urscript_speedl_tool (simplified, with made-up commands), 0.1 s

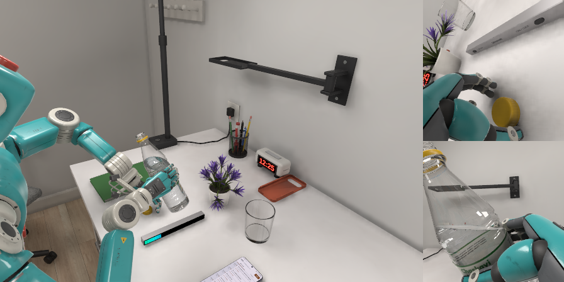R -115 386 583, -2 30 95, 84 -51 18, 52, tips 9 -1 83, 13 62 84, 2 59 84, -9 59 82, -19 58 72. L -182 570 666, 0 100 0, -100 0 10, 47, tips 10 -3 82, 15 -63 82, 4 -58 83, -7 -27 41, -14 -27 37. Camera 1334, 1 45 89, 100 -2 0

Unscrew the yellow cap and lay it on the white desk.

right: speedl(in_tool([-0.088, 0.104, -0.016, -0.31, -0.36, 0.06]), a=5)
right: rq_move(108)
right: set_thumb([0.000, 0.000, 0.000])
right: set_index([0.000, 0.000, 0.000])
right: set_middle([0.000, 0.000, 0.000])
right: set_ring([0.000, 0.000, 0.000])
right: set_little([0.000, 0.000, 0.000])
left: speedl(in_tool([-0.005, -0.003, -0.142, 0.07, 0.04, 0.00]), a=5)
left: rq_move(74)
left: set_thumb([0.000, 0.000, 0.000])
left: set_index([0.000, 0.000, 0.000])
left: set_middle([0.000, 0.000, 0.000])
left: set_ring([0.000, 0.000, 0.000])
left: set_little([0.000, 0.000, 0.000])
